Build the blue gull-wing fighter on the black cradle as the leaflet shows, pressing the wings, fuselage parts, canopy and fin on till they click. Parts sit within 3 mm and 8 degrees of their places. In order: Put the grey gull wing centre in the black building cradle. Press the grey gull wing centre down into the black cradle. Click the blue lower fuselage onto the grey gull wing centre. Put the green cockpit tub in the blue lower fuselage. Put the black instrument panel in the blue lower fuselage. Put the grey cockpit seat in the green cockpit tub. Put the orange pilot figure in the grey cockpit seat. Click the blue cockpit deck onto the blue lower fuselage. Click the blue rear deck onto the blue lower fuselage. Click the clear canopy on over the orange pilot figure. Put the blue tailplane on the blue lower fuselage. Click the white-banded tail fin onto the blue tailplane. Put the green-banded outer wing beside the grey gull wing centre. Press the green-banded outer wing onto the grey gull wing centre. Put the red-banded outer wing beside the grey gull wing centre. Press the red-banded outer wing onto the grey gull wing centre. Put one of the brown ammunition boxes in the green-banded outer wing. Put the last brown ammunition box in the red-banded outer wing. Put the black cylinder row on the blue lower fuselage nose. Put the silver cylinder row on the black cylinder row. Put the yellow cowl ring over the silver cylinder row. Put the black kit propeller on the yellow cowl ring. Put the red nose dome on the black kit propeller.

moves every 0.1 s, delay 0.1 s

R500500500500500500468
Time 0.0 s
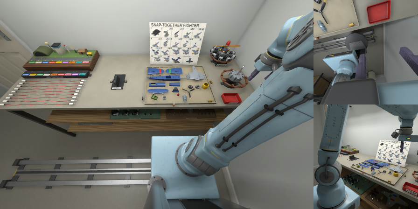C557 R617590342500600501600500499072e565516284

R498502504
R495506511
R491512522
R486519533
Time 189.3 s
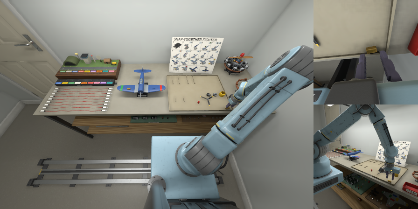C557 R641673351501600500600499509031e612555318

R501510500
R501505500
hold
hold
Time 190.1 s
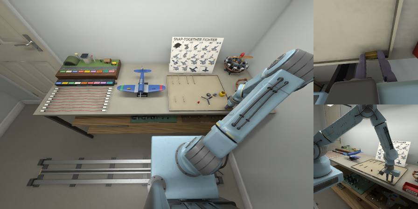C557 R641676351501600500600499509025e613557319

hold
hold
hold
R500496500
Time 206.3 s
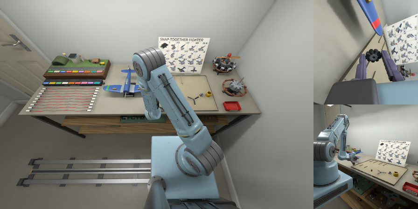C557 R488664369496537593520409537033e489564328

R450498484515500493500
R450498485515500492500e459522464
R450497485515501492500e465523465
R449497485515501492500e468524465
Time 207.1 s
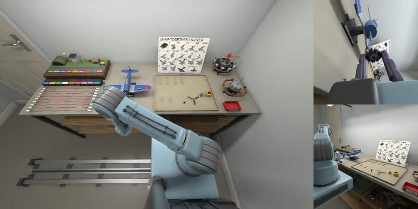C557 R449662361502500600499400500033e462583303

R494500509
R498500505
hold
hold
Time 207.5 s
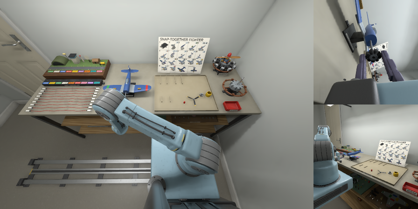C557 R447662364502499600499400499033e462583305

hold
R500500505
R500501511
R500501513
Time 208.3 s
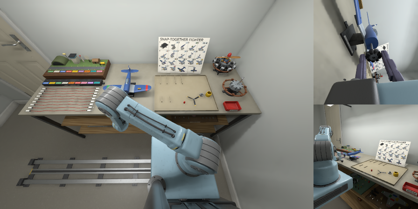C557 R447662368502499600499400499033e463584308

R500500506
R500500512
R500500516
R500500517500499500500e507501514
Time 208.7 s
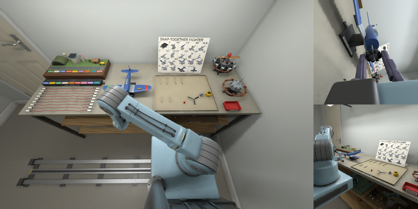C557 R447662373502499600499400499033e464584311

R500500518e508502516
R500500518
R500501514
R500501510
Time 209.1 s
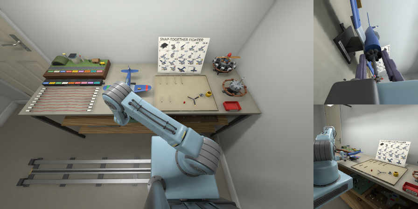C557 R447662380501499600499400499033e467585316

R500501505
hold
hold
R500501502500500500511
hold
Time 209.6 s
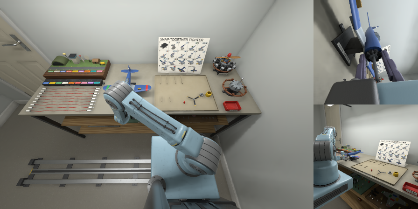C557 R447662381501499600499400499036e467586317

hold
hold
hold
hold
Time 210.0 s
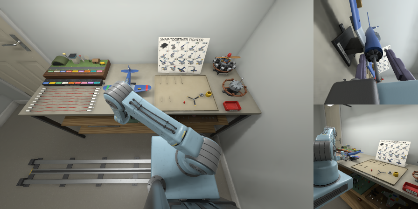C557 R447662381501499600499400499045e467586317

R500502501
R500503500
R501503494
R501501486
R500500475
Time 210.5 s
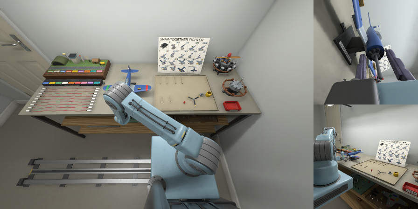C557 R447663378501499600499400499045e466586315

R500500468499500500500
R504500459496500500500
R511501456493501500496e497484481
R527502474489501501500
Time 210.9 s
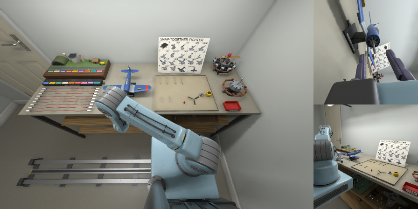C557 R450663360501506600499400506040e463581306

R543503497486500502500
R552502513484500502500
R553502516484501502500e538473539
R552502517484501502500e543475540
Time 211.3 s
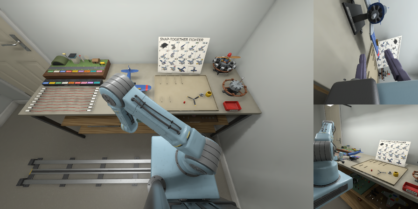C557 R472664364501529596503404529041e475570317

R551502518484501501500e546476537
R552502517484501501500e550476534
R551501517484501502500e554477531
R552501517484501502500e558477527
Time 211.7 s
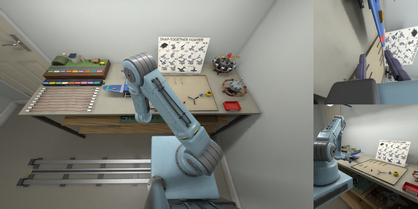C557 R495666371502551586506414551041e497560332

R551501516485500502500e559478522
R551502515485500501500e559480516
R553501514484501501500e560480511
R553501512484501501500e558481505
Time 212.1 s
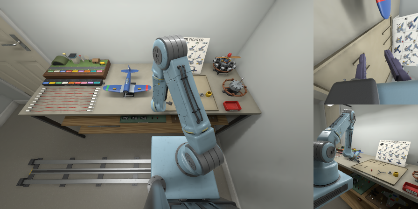C557 R515666376501567574509426567041e522551339

R553501510484501501500e556483501
R554501508484502501500
R553500506484502501500
R555500504484502501500
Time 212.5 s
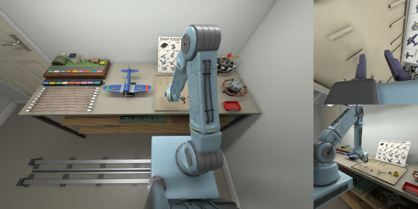C557 R541667380502585553512447584041e545545338

R554501503485502501500
R554501502484502501500
R555500502484502501500
R555500501484502501500
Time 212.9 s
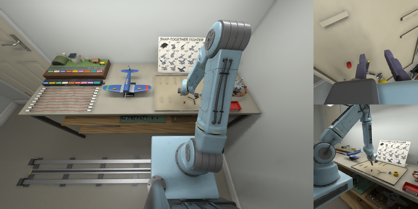C557 R562667380501594535515465593041e562543335

R555501501484502500500
R555501501484502500500
R553500501485502500500e522511505
R550501501486502500500
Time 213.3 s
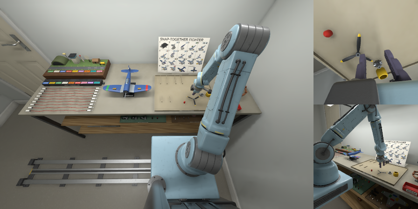C557 R586667380501599512518488598041e574546336

R543503502488502500500
R533506501493501500500
R520507501
R510505500
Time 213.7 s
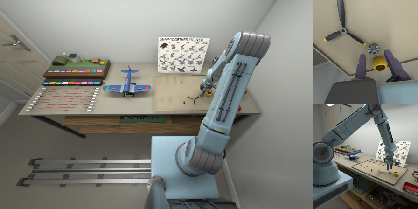C557 R601669380500600501520499598041e581552338

R503503500
hold
hold
hold
R500501500499497500500
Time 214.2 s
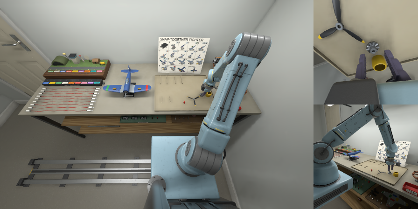C557 R602670380501600501519499598041e582552338

R501503500499494500500
R501505500500490500500
R501507500500488500500
R501511500500490500500
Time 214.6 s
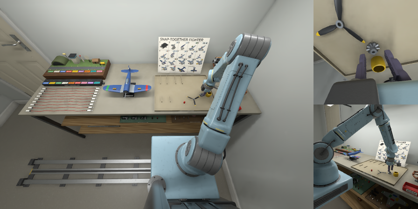C557 R602672380501600500508500600041e584554339

R501515501500495500500
R501513501500498500500
R500510501
R500505500
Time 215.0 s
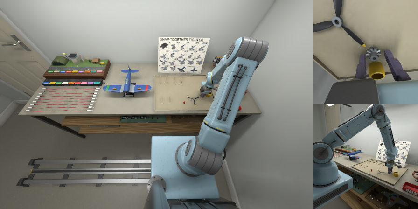C557 R602677381501600500501500600041e586558341

hold
hold
R500500500500500500460
hold
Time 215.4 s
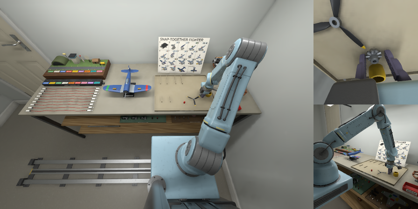C557 R602678381501600500501500600039e586558341

hold
hold
hold
hold
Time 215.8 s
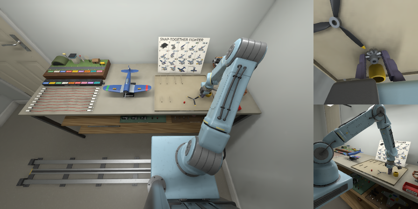C557 R602678381501600500501500600034e586558341

R500498500
R500494500
R500490500
R500485500
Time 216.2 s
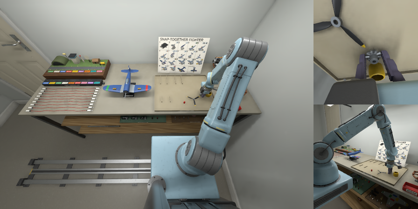C557 R602675381501600500501500600034e585556340

R500485500
R500488500
R500494500
R500498500
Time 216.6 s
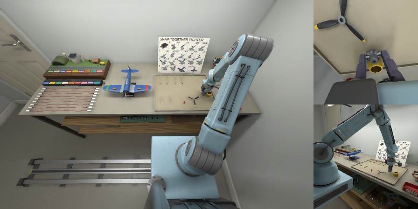C557 R602670381501600500501500600034e584553338

hold
hold
R491500500503500500500
R480500499506500500500
R465499499510500500500
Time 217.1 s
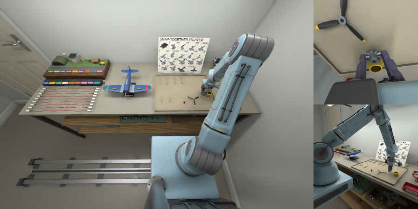C557 R598670381501600504501496600034e583551337

R454499499513500500500
R446498499516500500500
R445498498516500500500
R445498498516500500500
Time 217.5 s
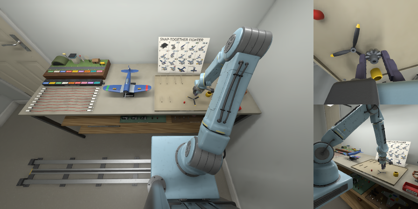C557 R576670381501597526501474597034e572546336

R445499499516500500500e467496503
R445498499516500500500e467499505
R446498498516500500500e463502506
R445498498516499501500
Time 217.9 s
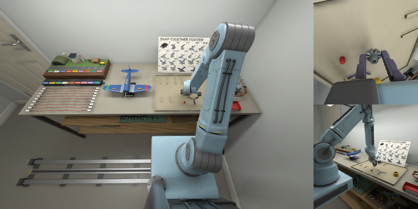C557 R556669380502589545501455589034e556545338

R445498498516499501500
R446497497516500500500
R445498495516500500500
R446498493516500500500e449516504
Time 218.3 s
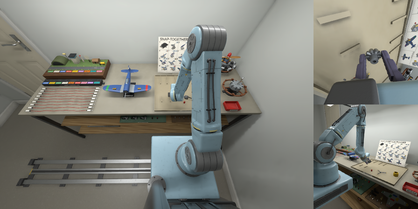C557 R532668379502576565501435576034e536549341

R447497491516500500500e447518501
R448497488516500500500e443519496
R448497486516500500500e441520490
R448497485516500500500e441521484
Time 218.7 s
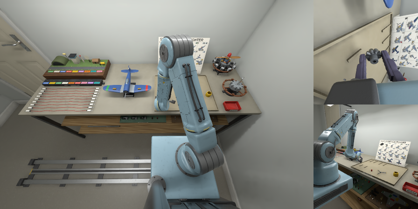C557 R509667375501558581500419558034e512557339

R449497484516501500500e442522479
R449497484516501500500e443522474
R449497484516500499500e446522470
R449497484516500499500e449523466
